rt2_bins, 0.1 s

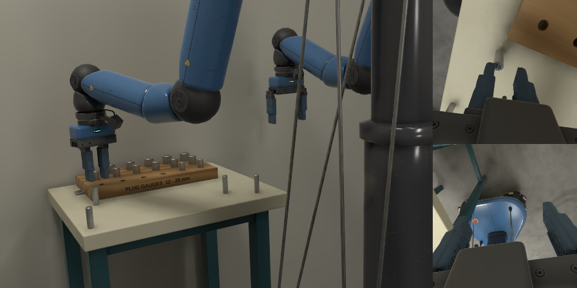R 526 -182 140, 0 0 -100, 0 -100 0, 94. L 457 406 73, 0 0 -100, 23 -97 0, 27. Base. Camera -715 649 358, 89 -42 -19, -44 -90 -5

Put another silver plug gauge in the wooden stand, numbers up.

0 128 128 128 128 128 128 0 128 130 128 128 128 128 182 128 128 128
